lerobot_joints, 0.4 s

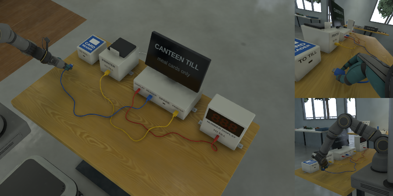R joints -25 50 -1 98 109 -50 7, 548 58 801, 56 -3 -83, -6 -100 -1, 6, tips 13 26 104, 13 53 105, 6 37 54. Torso joints 534. Base. Camera -92 -829 1913, 51 32 -80, 57 -82 4
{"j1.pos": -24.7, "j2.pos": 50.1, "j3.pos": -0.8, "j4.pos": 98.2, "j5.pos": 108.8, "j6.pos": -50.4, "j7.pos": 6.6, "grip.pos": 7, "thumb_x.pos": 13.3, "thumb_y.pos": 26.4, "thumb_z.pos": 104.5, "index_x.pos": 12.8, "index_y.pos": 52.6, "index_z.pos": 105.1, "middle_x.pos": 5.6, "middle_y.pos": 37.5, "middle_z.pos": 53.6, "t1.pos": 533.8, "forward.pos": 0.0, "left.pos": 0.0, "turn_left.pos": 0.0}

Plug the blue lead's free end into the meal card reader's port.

{"j1.pos": -20.1, "j2.pos": 57.9, "j3.pos": -0.1, "j4.pos": 82.9, "j5.pos": 108.4, "j6.pos": -48.2, "j7.pos": -3.9, "grip.pos": 0, "thumb_x.pos": 14.1, "thumb_y.pos": 40.3, "thumb_z.pos": 100.0, "index_x.pos": 14.8, "index_y.pos": 39.1, "index_z.pos": 100.7, "middle_x.pos": 5.5, "middle_y.pos": 37.4, "middle_z.pos": 53.4, "t1.pos": 533.8, "forward.pos": 0.0, "left.pos": 0.0, "turn_left.pos": 0.0}
